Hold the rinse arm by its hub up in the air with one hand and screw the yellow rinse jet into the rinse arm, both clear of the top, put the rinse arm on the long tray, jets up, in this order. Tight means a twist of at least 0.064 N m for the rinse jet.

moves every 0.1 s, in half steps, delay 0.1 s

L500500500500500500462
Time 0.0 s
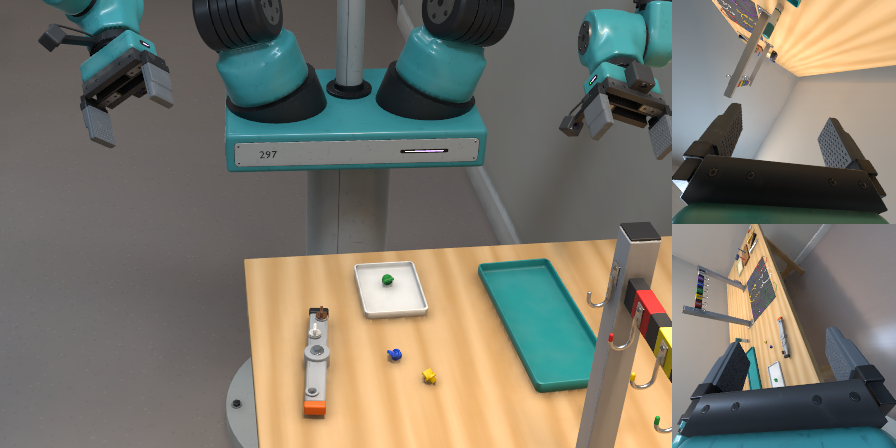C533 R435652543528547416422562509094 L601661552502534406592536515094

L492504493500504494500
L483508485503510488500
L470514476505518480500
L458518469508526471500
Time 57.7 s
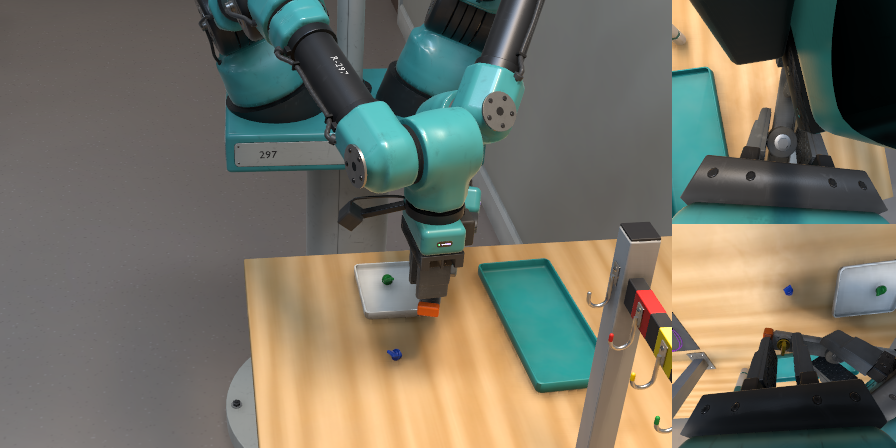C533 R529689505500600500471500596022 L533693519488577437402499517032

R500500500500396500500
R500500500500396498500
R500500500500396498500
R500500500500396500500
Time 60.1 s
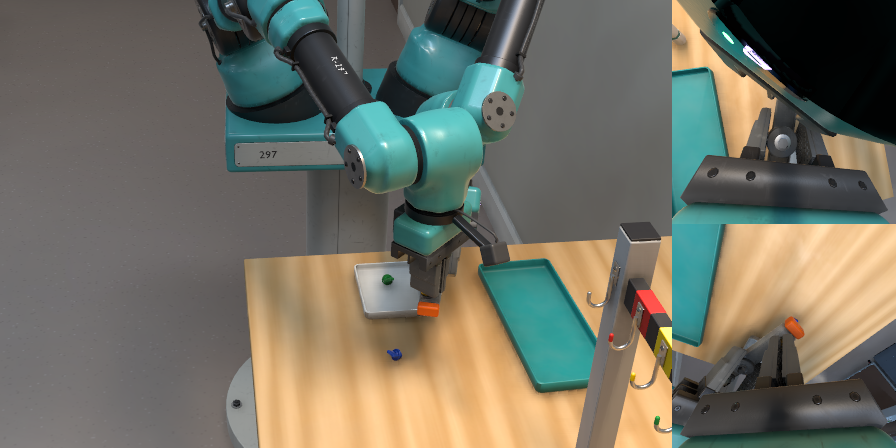C533 R529689505500600500429500429003 L533693519488577437402500518032

R500500500500604502500
R500500500500604500500
R500500500500604500500
R500500500500602502500
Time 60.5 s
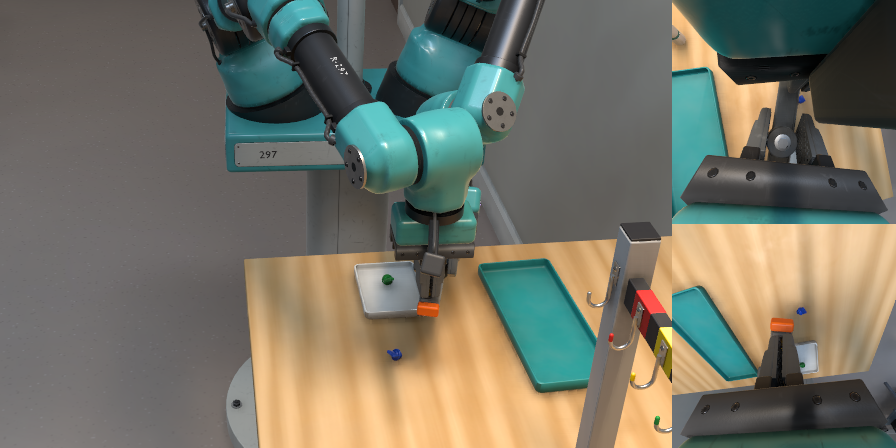C533 R529689505500600500401500510003 L533693519488577437402500518032

R500500500500602502500
R500500500500604502500
R500500500500604500500
R500500500500602500500
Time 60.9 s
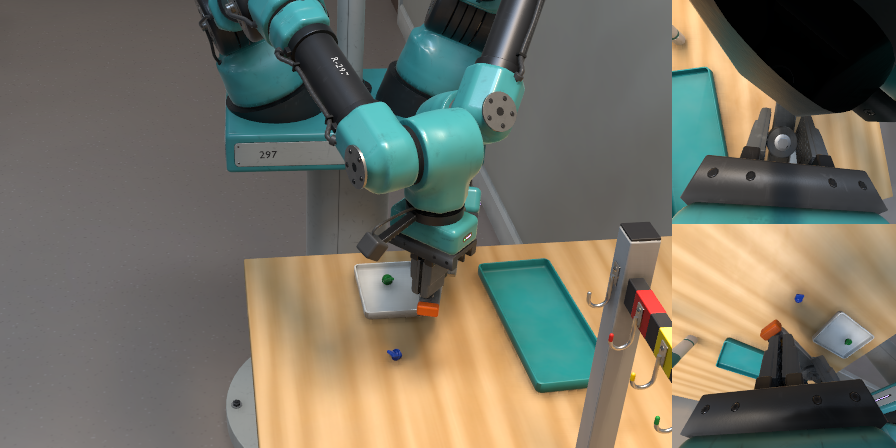C533 R529689505500600501429500570003 L533693519488577437402499518032

R498500500500602502500
R500500500500600502500
R500500500500584502500
R500500500500560502500
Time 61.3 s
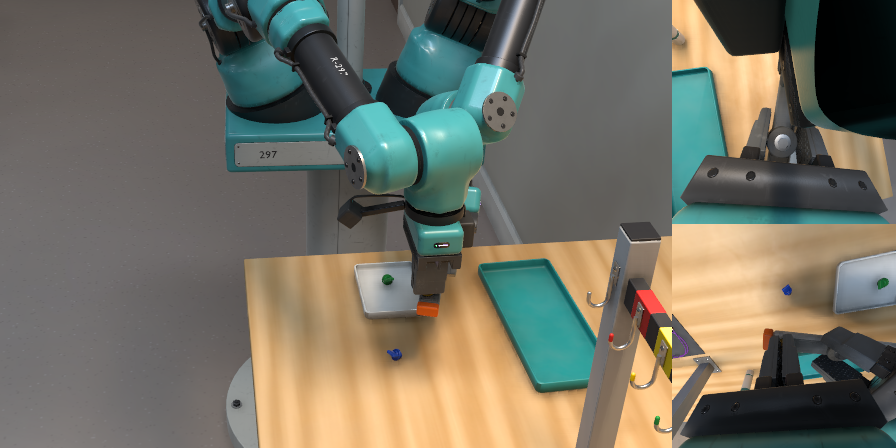C533 R529689505500600501495499600003 L533693519488577437402499518032

R500500500500530500500
L500500500500500498500
L500500500
hold
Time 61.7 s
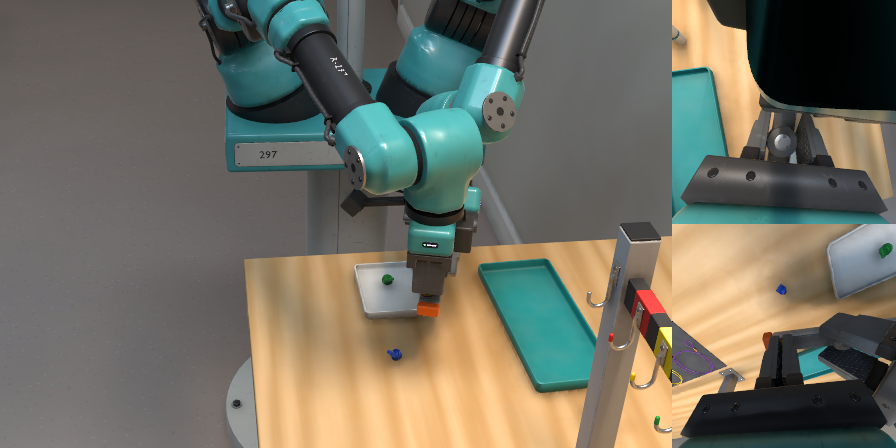C533 R529689505501600501515499599003 L533693519488577437402500518032

R500500502500498502519
R500500502500494502500
R500500500500478500500
R498500500500440500500
R500500500500410500500
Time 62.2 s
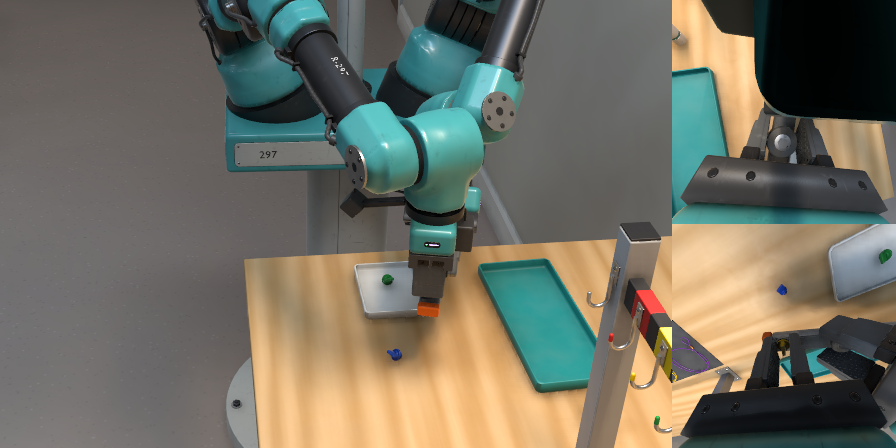C533 R529689505500600500508500600021 L533693519489577437402500518032

R500500500500398500500
R500500500500396498500
R500500500500396498500
R500500500498396500500
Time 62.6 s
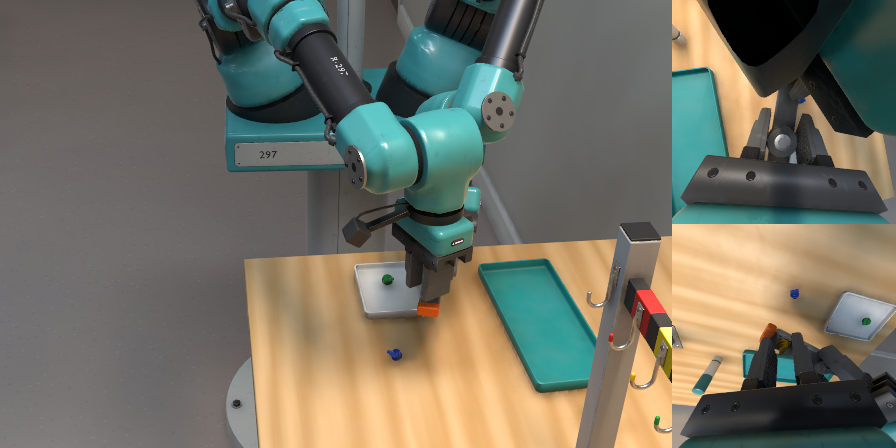C533 R529689505500600500440500580022 L533693519489577437402500518032

R500500500498396500500
R500500500500398498500
R500500498500396498500
R500500500500398498500
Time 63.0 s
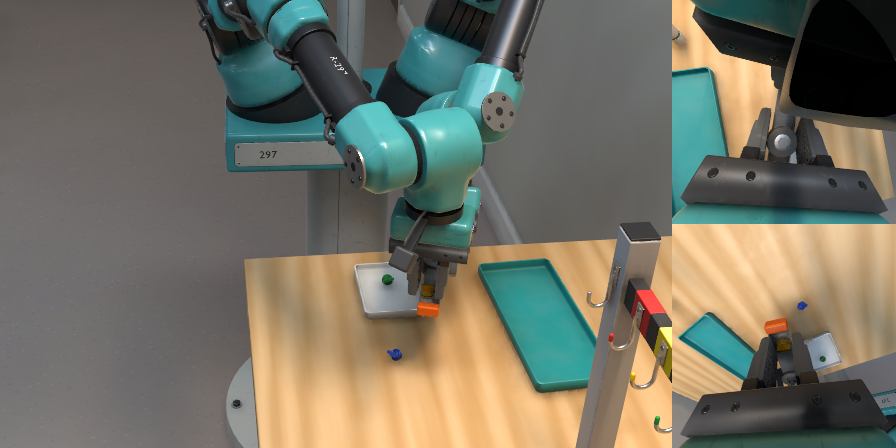C533 R529689505501600500401501514022 L533693519489577437402500518032

R500500500500396500500
R500500500500398500500
R502500500500396498500
R500500500500396498500
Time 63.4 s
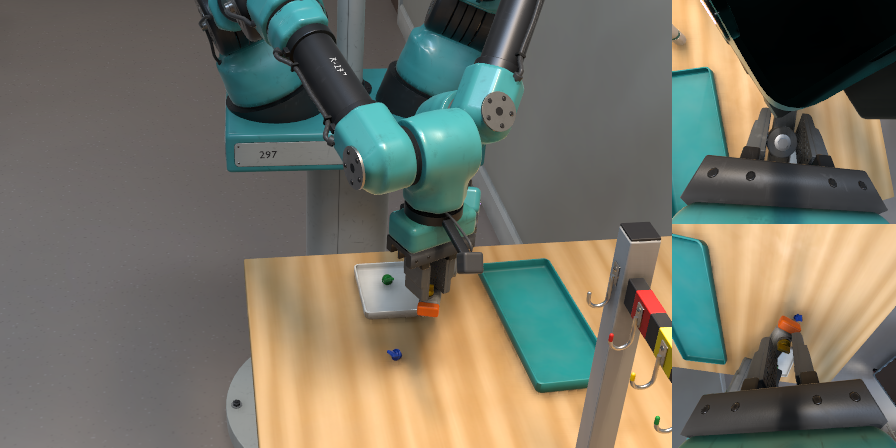C533 R529689505501600501419501441022 L533693519489577437402500518032

R500500500500406498500
R500500500500424500500
R500500500500450500500
R500500500500478500500
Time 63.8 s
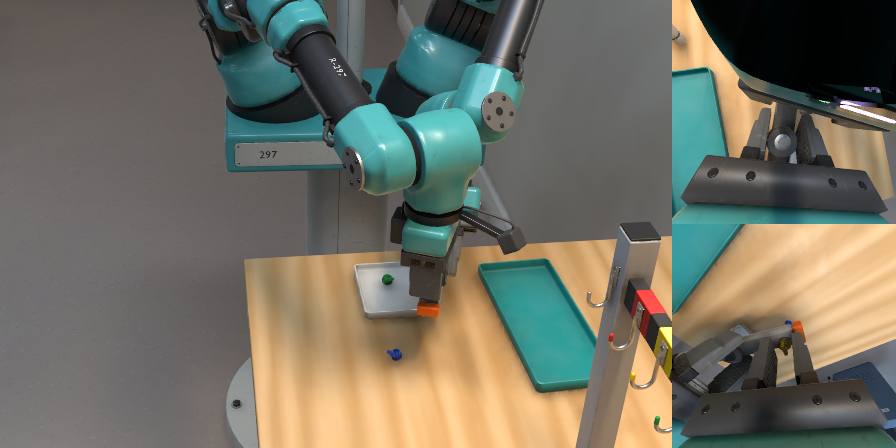C533 R529689505501600501476501403022 L533693519489577437402500518032

hold
hold
R500500500500504500478
R500500500500514500500
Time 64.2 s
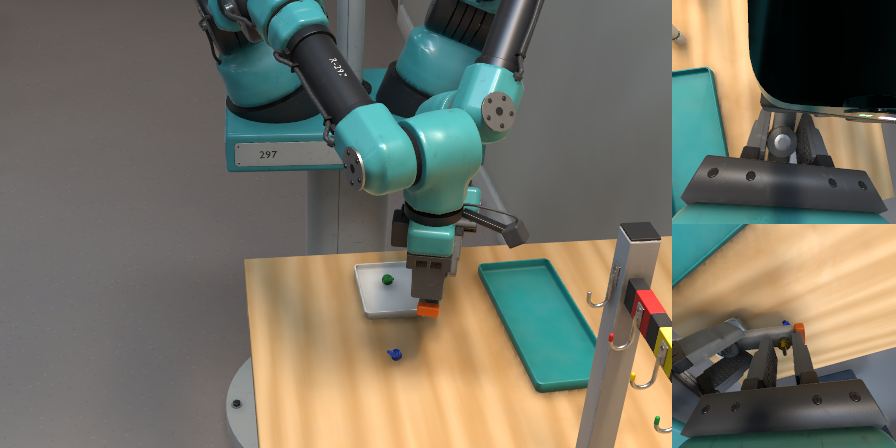C533 R529689505501600501485501401022 L533693519489577437402500518032

R500500500500550500500
R500500500500584500500
R500500500500600502500
R500500500500604502500
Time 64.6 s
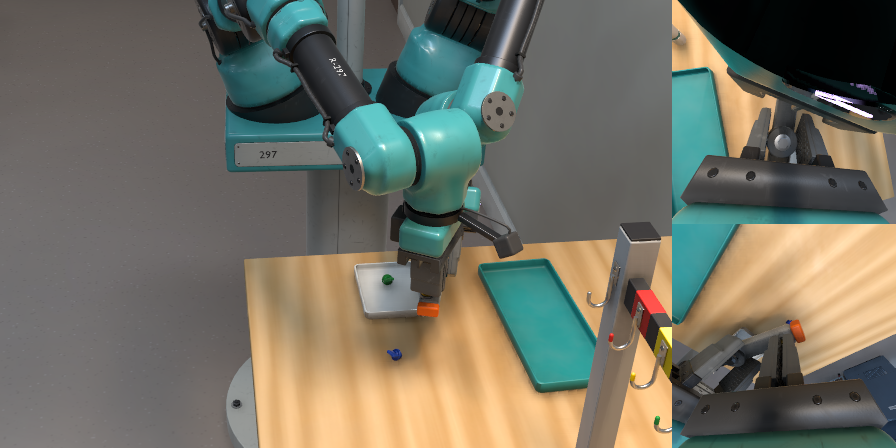C533 R529689505501600501452501412003 L533693519489577437402500518032

R500500500500604502500
R500500502500604502500
R500500500500602502500
R500500500500604502500
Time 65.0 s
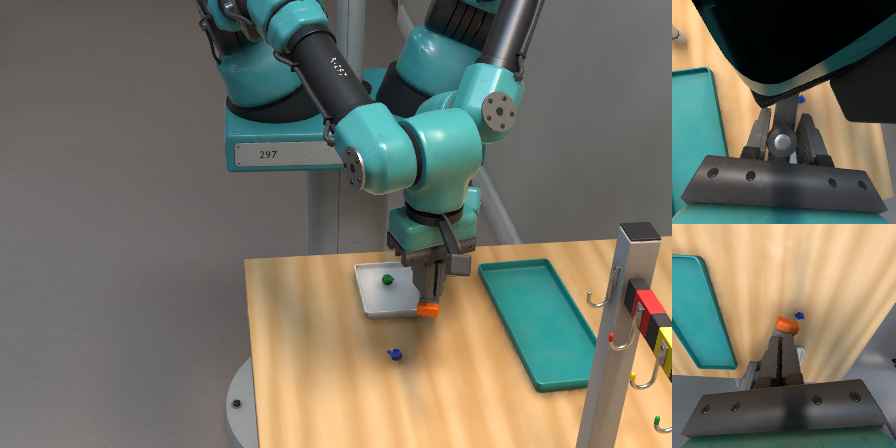C533 R529689505501600500404501471003 L533693519488577437402500518032

R500500500500604502500
R500500502500604502500
R500500500502604502500
R500500500502604502500
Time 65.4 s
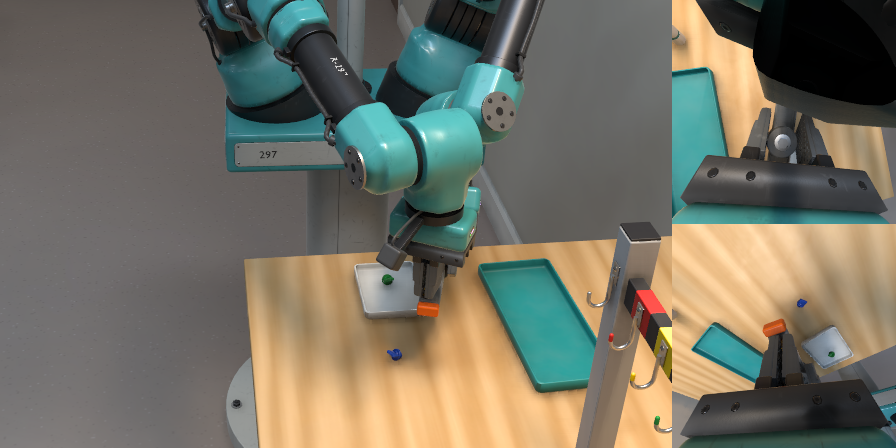C533 R529689505500600500412500547003 L533693519488577437402500518032

R500502500500604502500
R500500502500604502500
R500500500500598502500
R500500500500582502500
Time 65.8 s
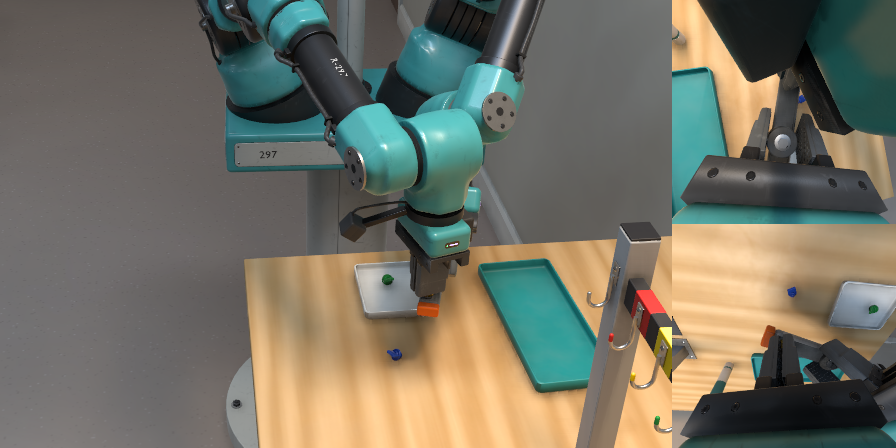C533 R529689505500600501471499596003 L533693519488577437402499518032

R500500500500560502500
R500500502500530500500
hold
hold
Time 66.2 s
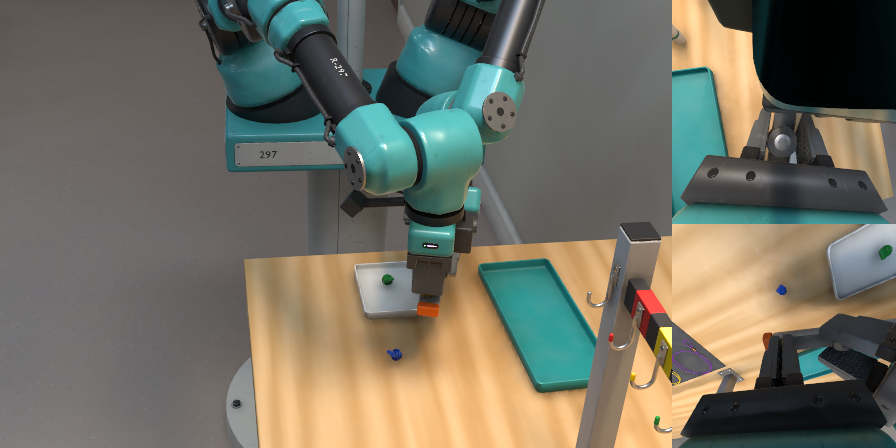C533 R529689505501600501515499599003 L533693519488577437402499518032

R500500500502496502519
R500500500502486502500
R500500500500452500500
R500500500498416498500
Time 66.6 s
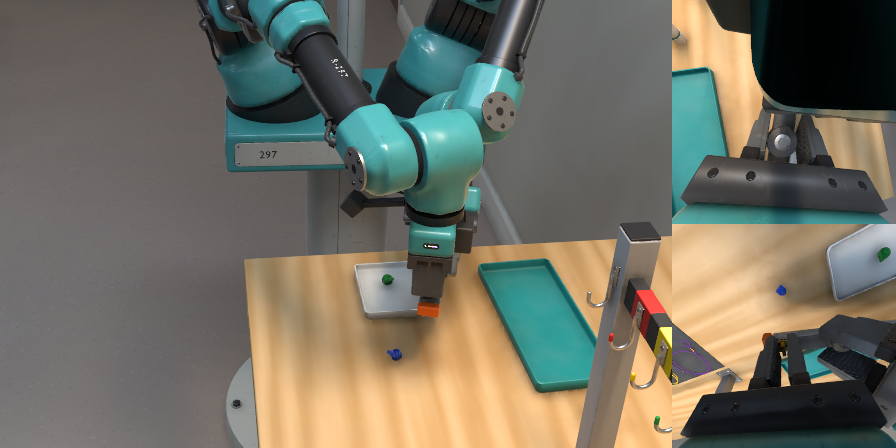C533 R529689505500600502511498599016 L533693519489577437402500518032

R500500500500398498500
R500500500500396500500
R500500500500396500500
R500500500500396498500
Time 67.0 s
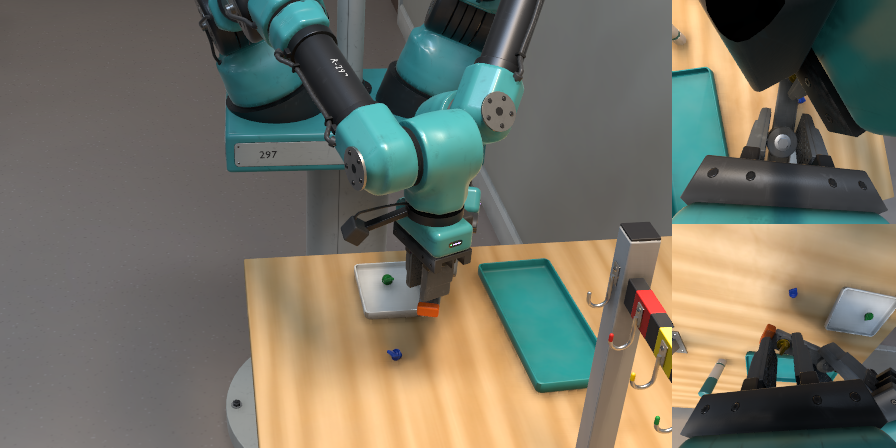C533 R529690505500600501445499583022 L533693519489577437402500518032

R500500500500398498500
R500500500498396498500
R500500500498396498500
R500500500500396500500
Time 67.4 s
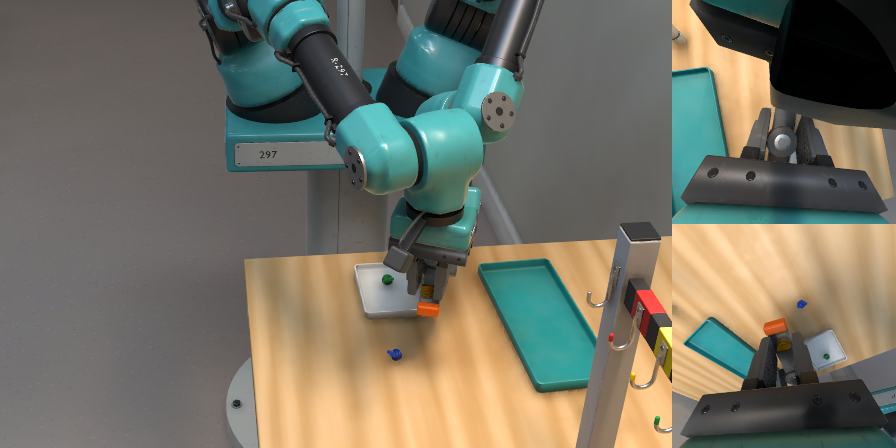C533 R529689505500600501402500521022 L533693519489577437402500518032

R500500498500398500500
R500500500500396498500
R498500500500396498500
R500500500498396498500
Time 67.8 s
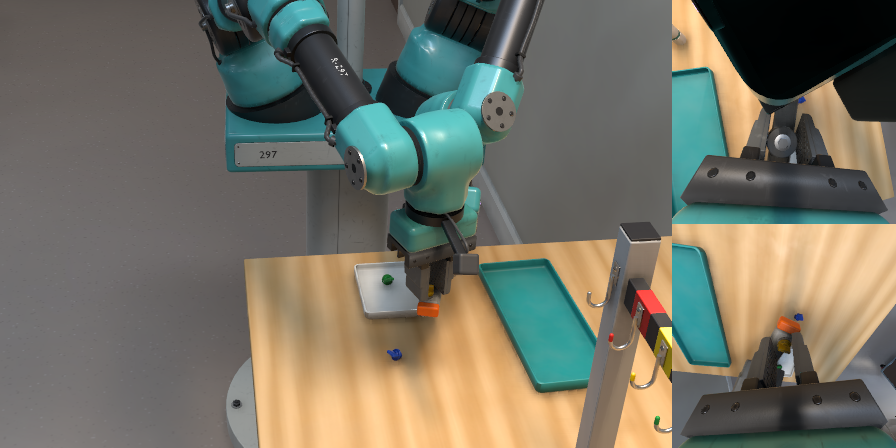C533 R529690505500600501416501446022 L533693519489577437402500518032

R500500500498402498500
R500500500500416500500
R500500500500438500500
R502500500500470500500
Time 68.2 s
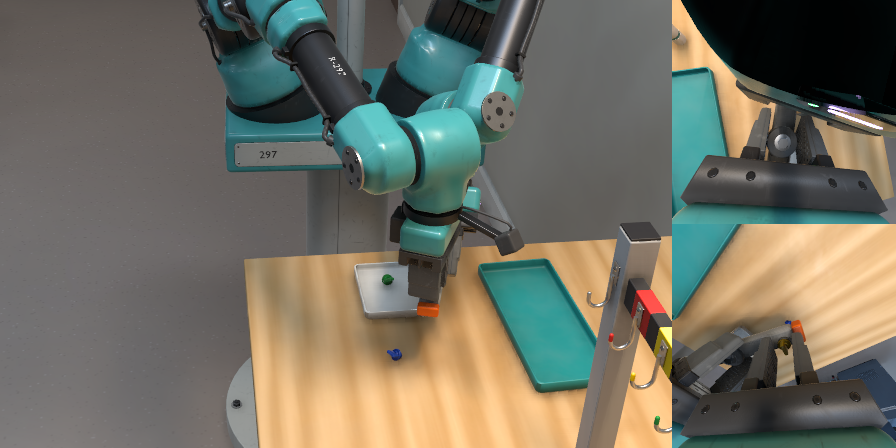C533 R529690505501600500472500404022 L533693519489577437402500518032

R500498500500492500500
hold
hold
R500500500500504500478
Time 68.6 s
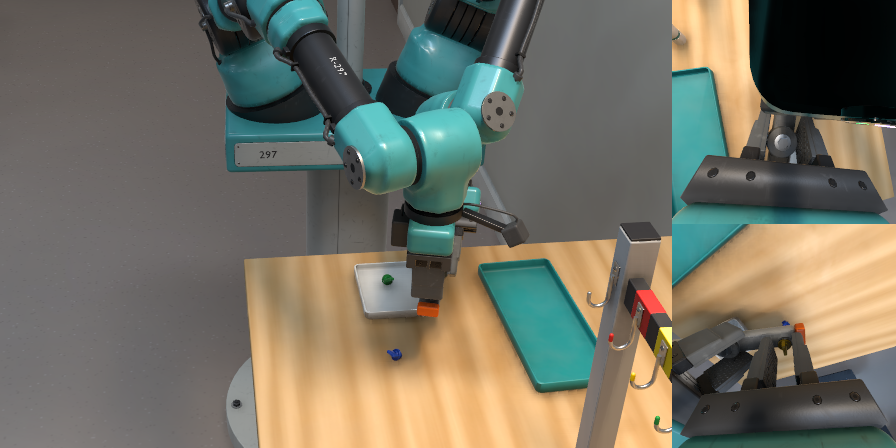C533 R529689505501600500485500401022 L533693519489577437402500518032

R500500500500514500500
R500500500500548500500
R500500500500584500500
R500500500500602500500
